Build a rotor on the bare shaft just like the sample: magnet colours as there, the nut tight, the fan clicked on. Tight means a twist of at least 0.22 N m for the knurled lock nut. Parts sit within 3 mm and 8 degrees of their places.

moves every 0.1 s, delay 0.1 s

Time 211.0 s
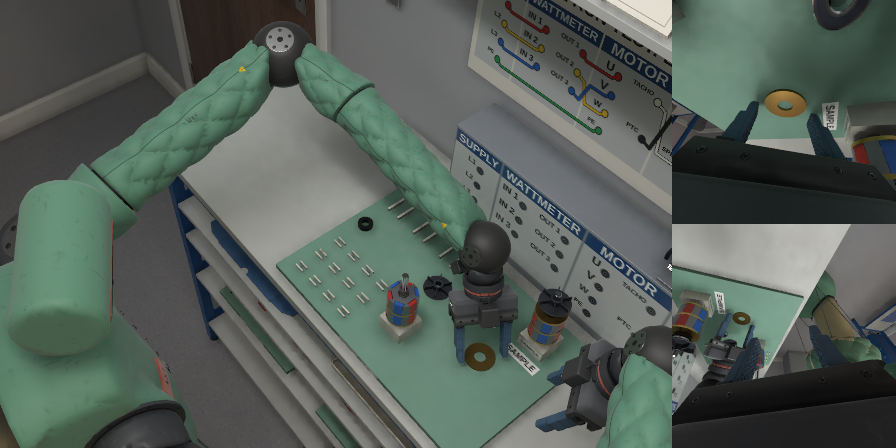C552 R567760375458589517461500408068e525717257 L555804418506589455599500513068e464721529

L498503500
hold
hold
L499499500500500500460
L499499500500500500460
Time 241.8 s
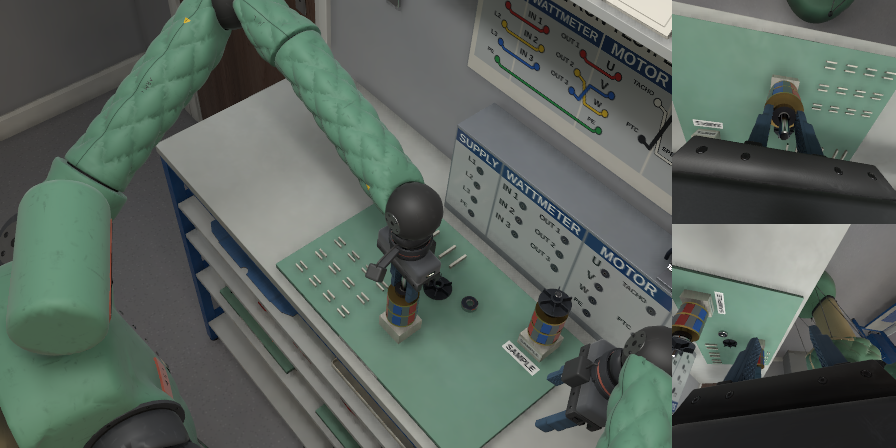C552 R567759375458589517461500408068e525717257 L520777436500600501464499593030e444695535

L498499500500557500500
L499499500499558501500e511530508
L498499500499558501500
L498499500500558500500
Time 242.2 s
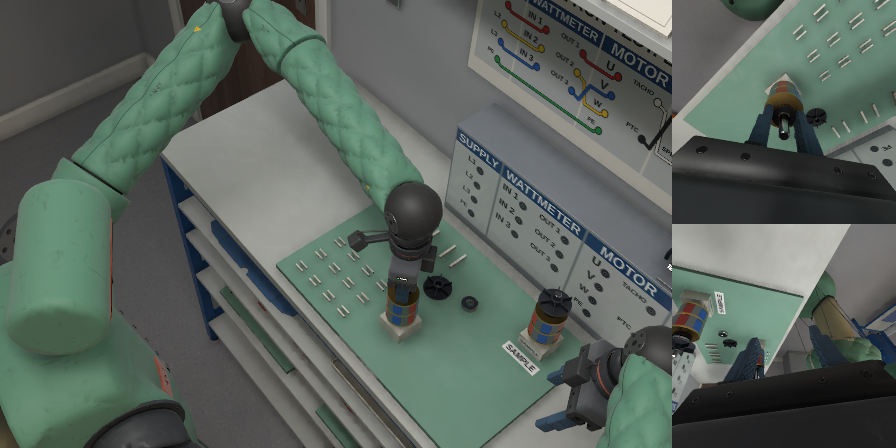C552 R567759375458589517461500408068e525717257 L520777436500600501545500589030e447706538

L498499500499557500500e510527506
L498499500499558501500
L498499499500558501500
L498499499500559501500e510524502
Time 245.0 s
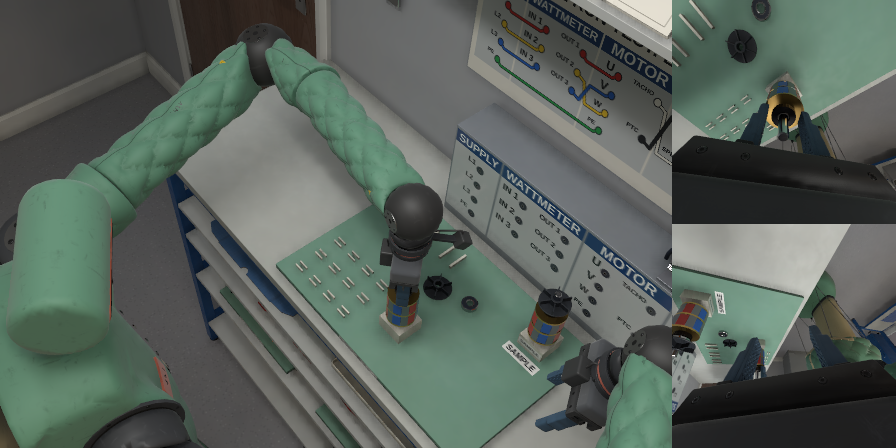C552 R567759375458589517461500408068e525717257 L520777436499600501500501400042e454732543

L499499500500446499500e499487497
L499498500500447499500
L499498500500447500500
L498498500500447500500e499486496
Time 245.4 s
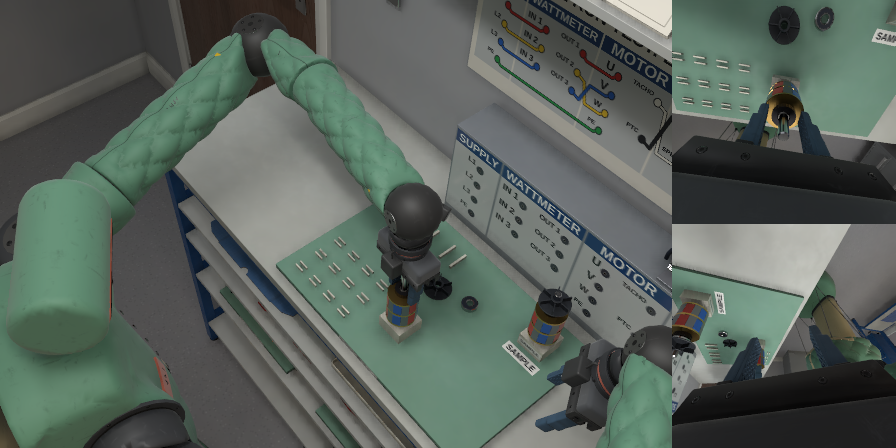C552 R567759375458589517461500408068e525717257 L520777436500600500563500422042e453727543

L499498500500447499500
L498498500500447499500
L498499500500447500500e499485495
L499499501500447500500
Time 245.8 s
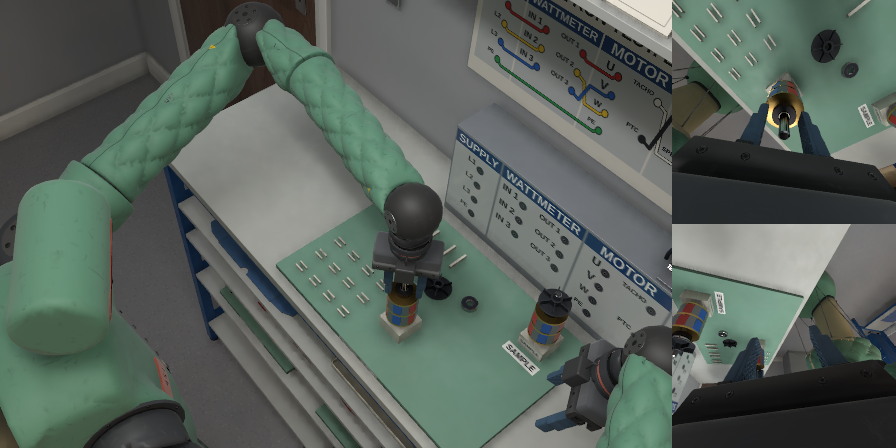C552 R567759375458589517461500408068e525717257 L520777436500600500599500488042e451720542

L499498501500446499500
L498498500500447499500e498484494
L498498500500446500500
L499498500500447500500
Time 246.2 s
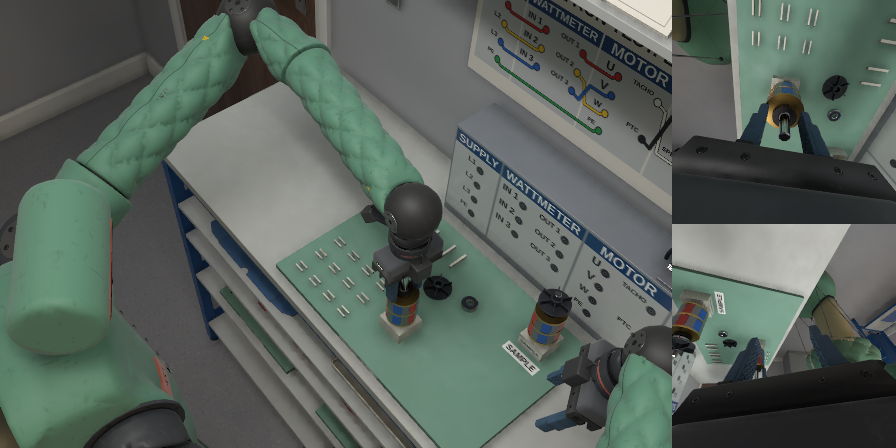C552 R567759375458589517461500408068e525717257 L520777436500600500579500561042e449712540

L499499500500446500500e499482491
L499498500500446499500
L498498500500448499500
L498499501500447500500e498480488
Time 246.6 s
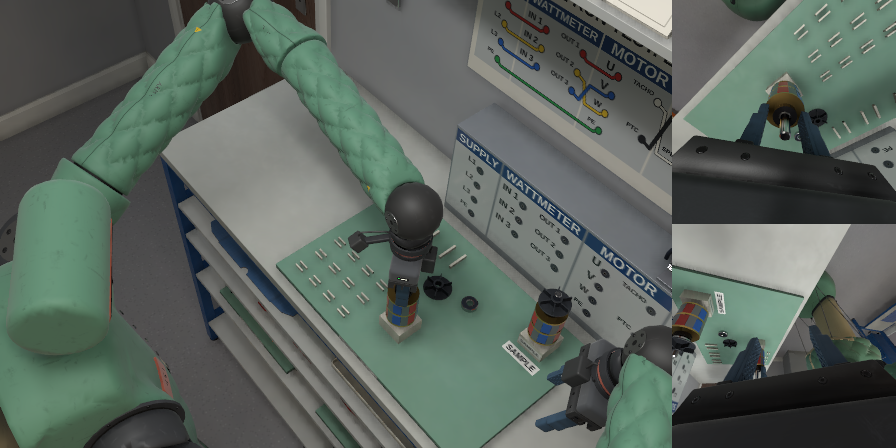C552 R567759375458589517461500408068e525717257 L520777436500600500504500600042e446701537

L499498501500447500500
L499498500500446500500
L498498500501447500500
L498499501501448500500e499477483
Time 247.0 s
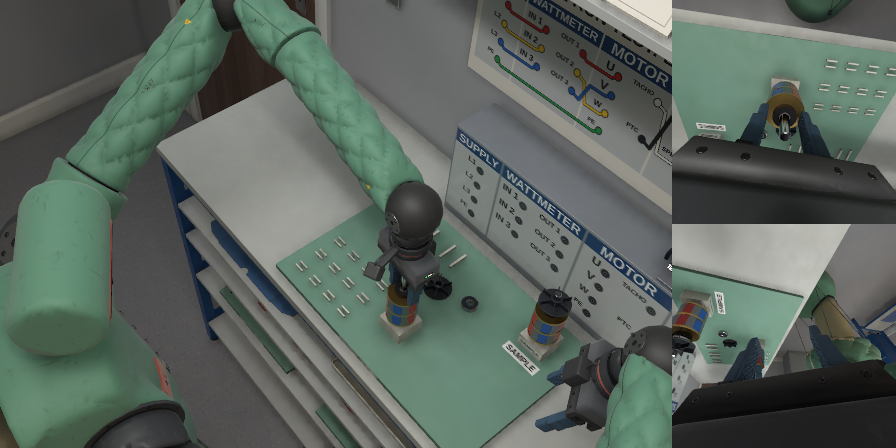C552 R567759375458589517461500408068e525717257 L520777436499600500440500580042e443693533

L499498500500447499500
L499498500500446499500
L498498500500447500500
L498498501500447500500e498475477
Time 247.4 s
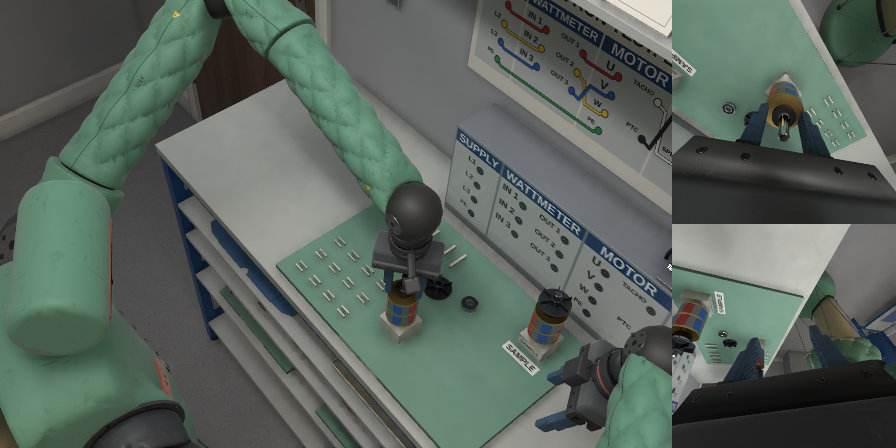C552 R567759375458589517461500408068e525717257 L520777436500600500401500517042e440681527

L499499501500447500500
L499498500500464500500
L498499500500485500500
hold
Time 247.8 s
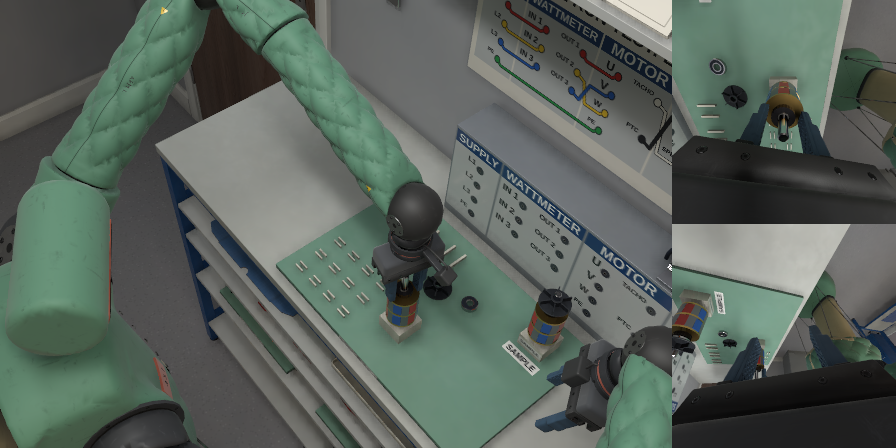C552 R567759375458589517461500408068e525717257 L520777436499600500410500457042e437670518

hold
L499498500500500500460
L499498500500500500460
L498498500500500500460
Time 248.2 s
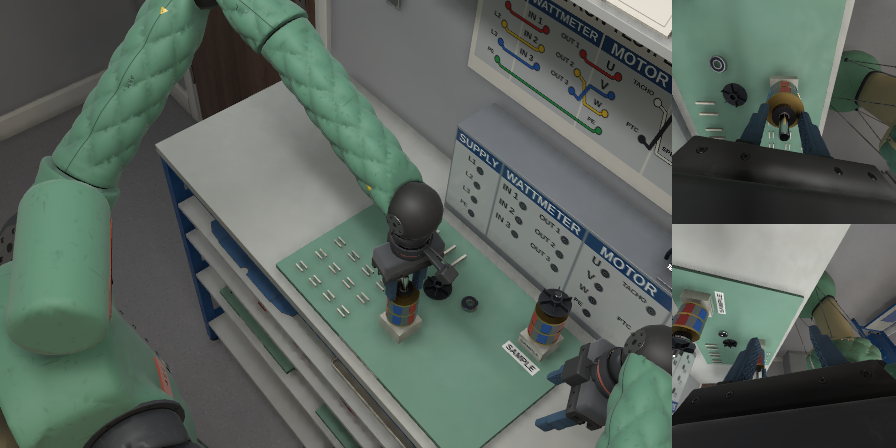C552 R567759375458589517462500408068e525717257 L520777436499600500410499456042e437670518

L498499500
L498499500500500500490
L498499500500501500490
L498499500500502500490
L498499500500519500500
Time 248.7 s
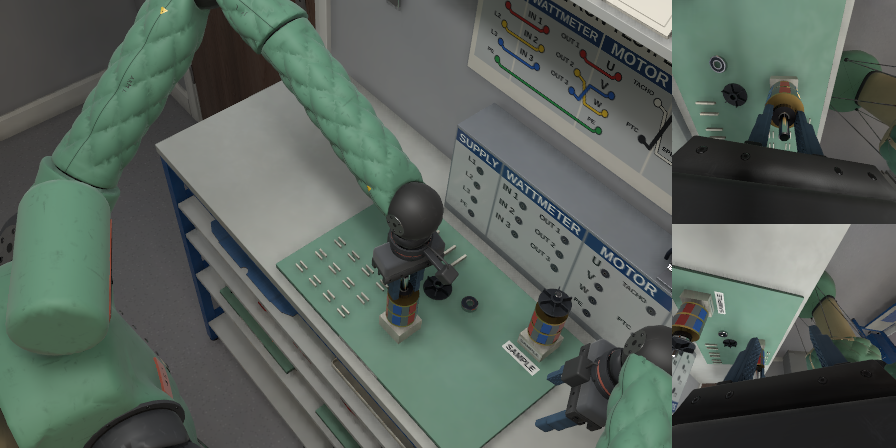C552 R567759375458589517461500408068e525717257 L520777436499600500410500457030e437670518

L498499500500541500500
L498499500499554500500
L498499500499558500500
L498499500499559500500e515535518
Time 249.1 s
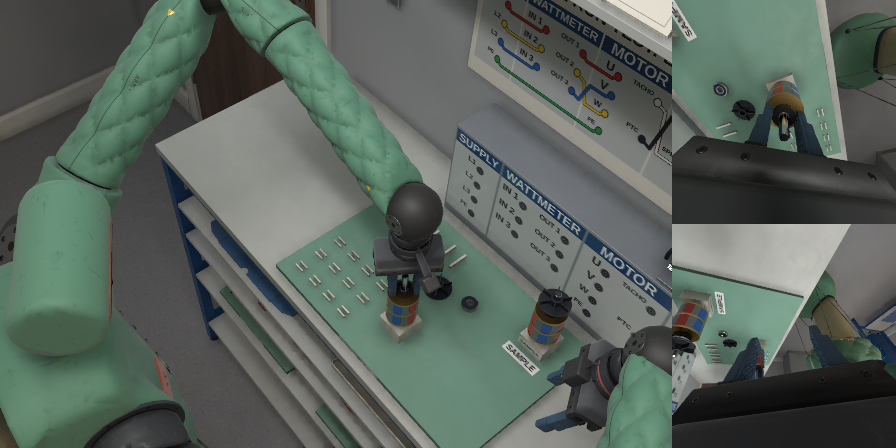C552 R567759375458589517461500408068e525717257 L520777436500600500401500514030e440682527

L498499500500557500500
L498499500500558500500
L499499500500557501500
L499499500500558501500e514532511
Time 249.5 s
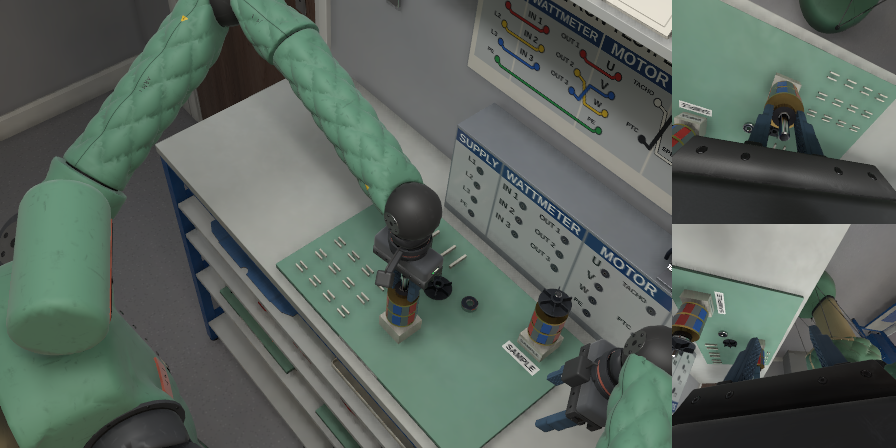C552 R567759375458589517461500408068e525717257 L520777436500600501444499583030e444693534

L498499500499559500500
L498499500499557500500
L498499500499558500500e511530508
L498499500499558501500
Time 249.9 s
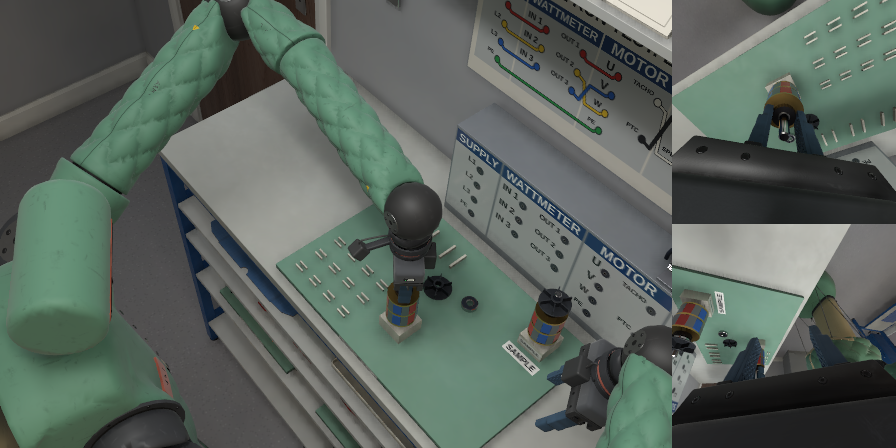C552 R567759375458589517461500408068e525717257 L520777436500600501524499597030e447704538

L498499499500559501500
L498499499499559500500e510527505
L498499500499558500500
L498499500499558501500
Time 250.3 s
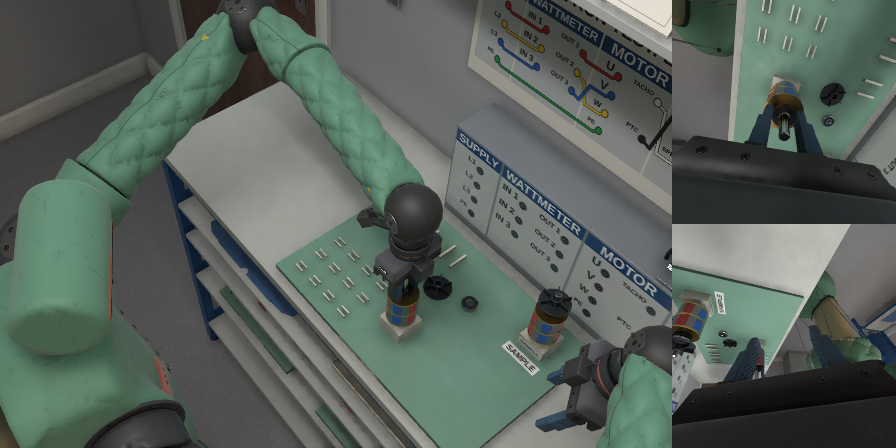C552 R567759375458589517462500408068e525717257 L520777437500600501589499546030e449714541

L498499500500557501500e510525502
L498499499500558501500
L498499499499558501500e509523501
L498499500499558501500
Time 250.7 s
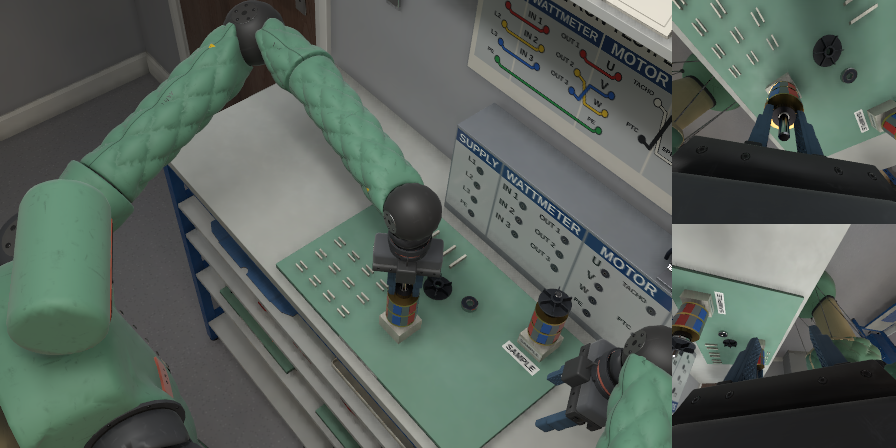C552 R567759375458589517461500408068e525717257 L520777436500600501594500466030e452722543

L498499500500558501500
L498499500500559501500e509522499
L498499499500558501500
L498499500500558501500
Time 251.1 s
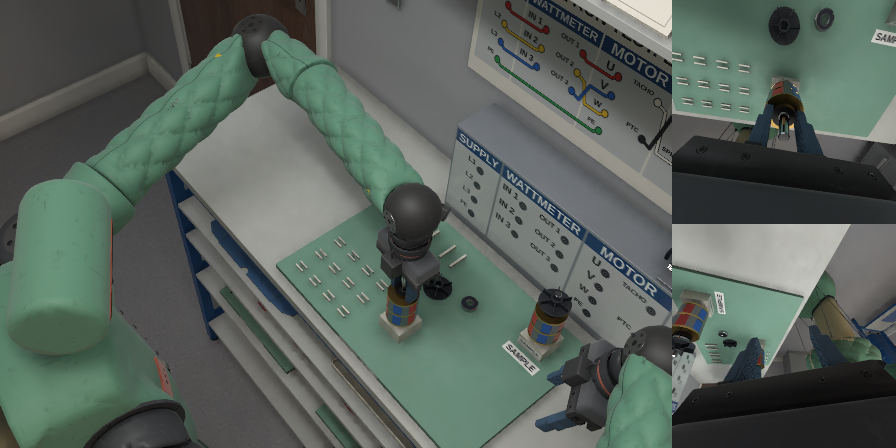C552 R567759375458589517461500408068e525717257 L520777436500600500546500411030e453728543

L498499500500557501500e507519499
L498499500500554501500
L498499500500549500500
L498499500500533500500
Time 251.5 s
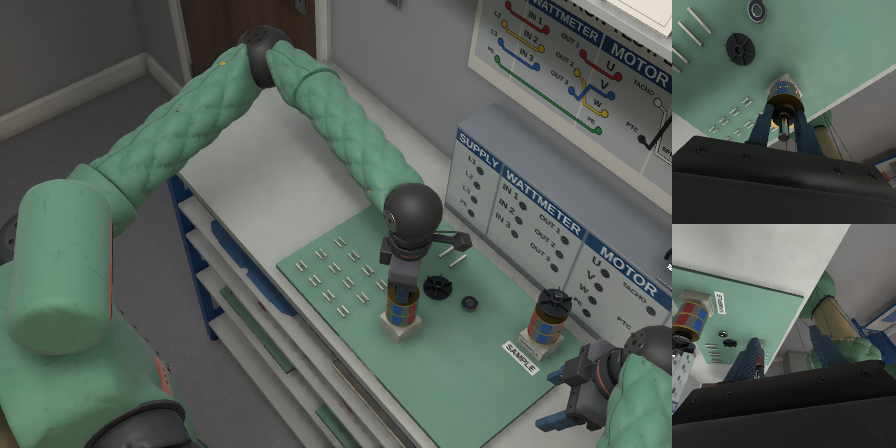C552 R567759375458589517461500408068e525717257 L520777436500600501459501409030e455737544

L498499500500514500500
hold
hold
L498499500500500500512
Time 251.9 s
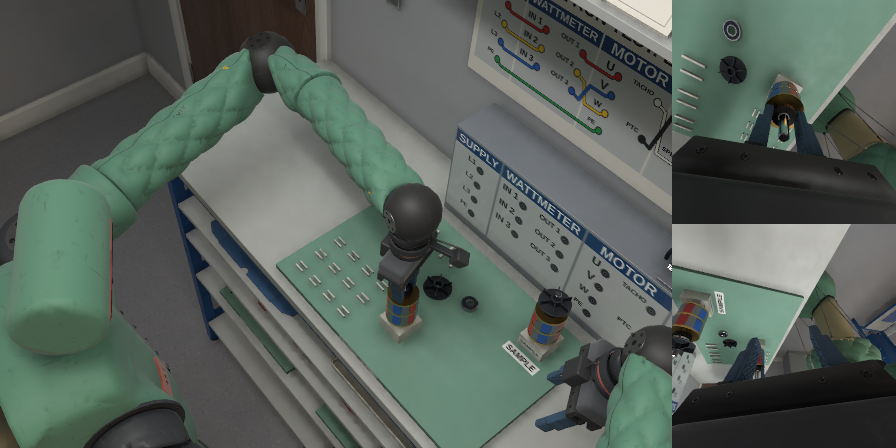C552 R567759375458589517462500408068e525717257 L520777436500600501441501419030e456738543

hold
hold
hold
L499499500500492500500e502499498
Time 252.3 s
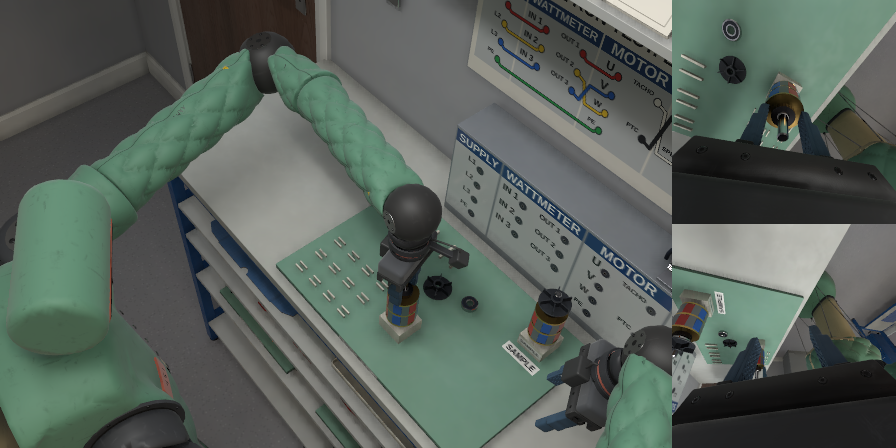C552 R567759375458589517461500408068e525717257 L520777436500600501441501419042e456738543

L499499500500472500500
L499498500500455500500e499490499
L499498500499448500500
L498498501500447499500
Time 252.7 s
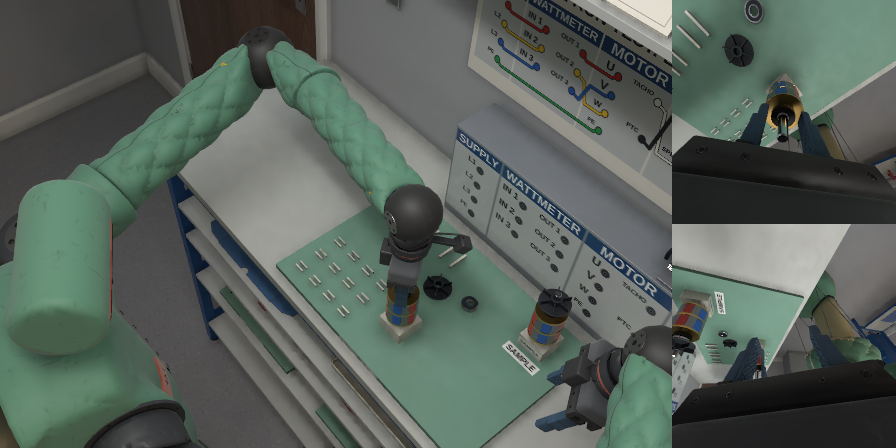C552 R567759375458589517461500408068e525717257 L520777436500600501482501402042e455734543

L498498501500447499500e499487497
L499499500500447500500
L499498500500447500500
L498499500500447500500e499488497
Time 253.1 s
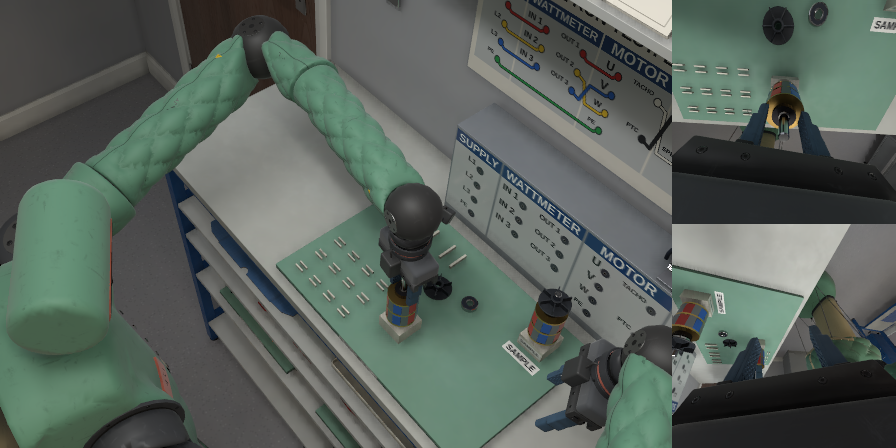C552 R567759375458589517461500408068e525717257 L520777436499600500556501417042e453728543

L498498500500447499500
L499498500500446499500
L499498500500446499500e499485495
L498498500500447500500
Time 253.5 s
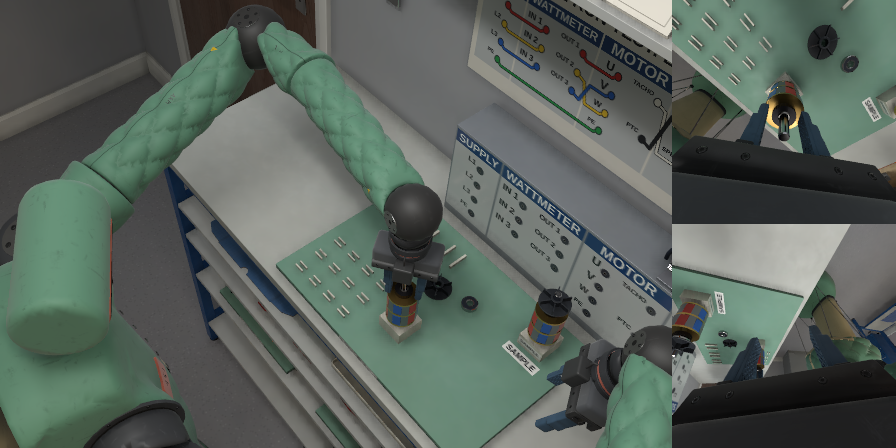C552 R567759375458589517461500408068e525717257 L520777436500600500598500480042e452722542

L498499500500447500500e498484495
L499499500500446500500
L499498501500447499500
L498498501500448499500e498483494
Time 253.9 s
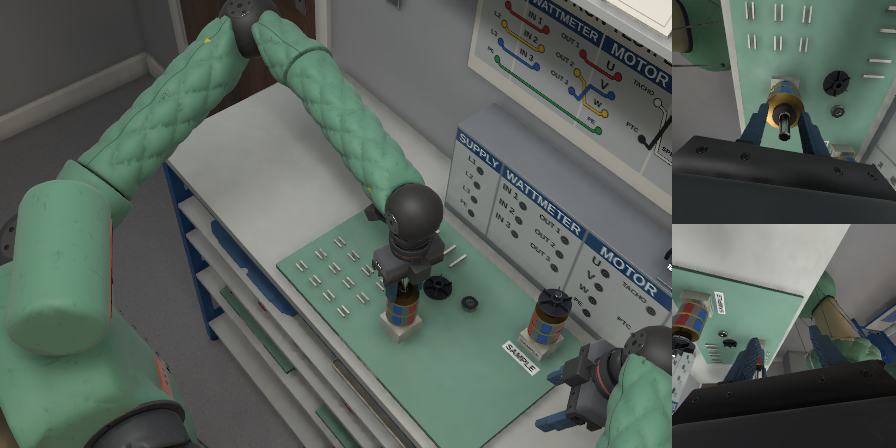C552 R567759375458589517461500408068e525717257 L520777436499600500585500553042e449713541

L498498501500447499500
L498499500500448500500
L499499500500447500500e499482490
L499498500500446500500
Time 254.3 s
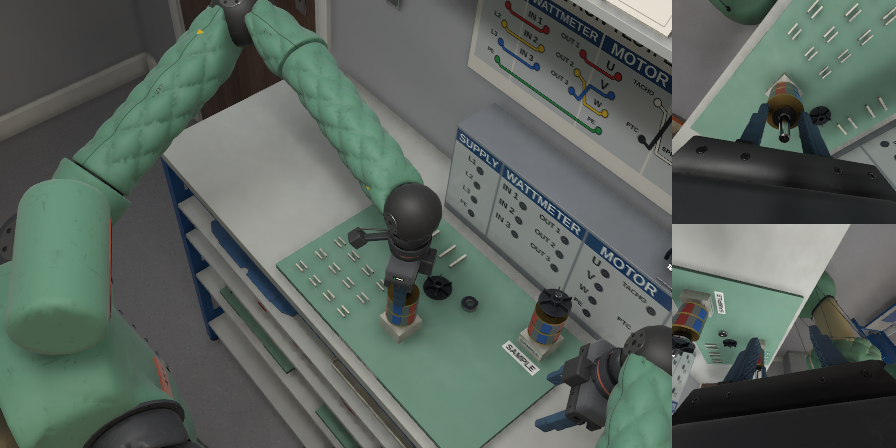C552 R567759375458589517461500408068e525717257 L520778436500600500523500597042e447705539

L499498500500448500500
L498498501500447500500e498479487
L498498500500447499500
L498498500501446499500
